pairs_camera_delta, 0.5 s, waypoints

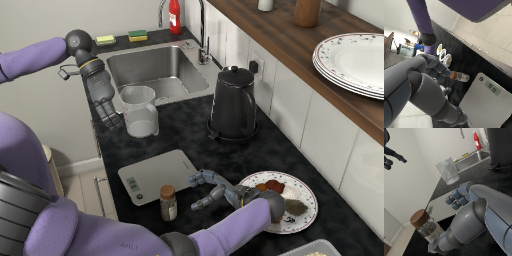R 8 170 969, -93 33 17, -7 -61 79, 72, tips 17 -3 106, 26 84 107, 7 84 107. L -211 -34 987, 36 67 64, -31 -57 77, 70, tips 17 2 106, 26 -83 107, 7 -83 107. Camera 810, -1 -80 -61

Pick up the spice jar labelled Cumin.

R: position x=-2 y=+4 z=+6 rotation rx=+0.0 ry=-1.1 rz=+0.6 grip=+1 thumb thumb_x=+0 thumb_y=+0 thumb_z=+1 index index_x=+0 index_y=+0 index_z=+0 middle middle_x=+0 middle_y=+0 middle_z=+0 | L: position x=+2 y=+4 z=+2 rotation rx=+0.7 ry=+2.5 rz=+1.7 grip=-1 thumb thumb_x=+0 thumb_y=+0 thumb_z=+0 index index_x=+0 index_y=+1 index_z=+0 middle middle_x=+0 middle_y=+0 middle_z=+0
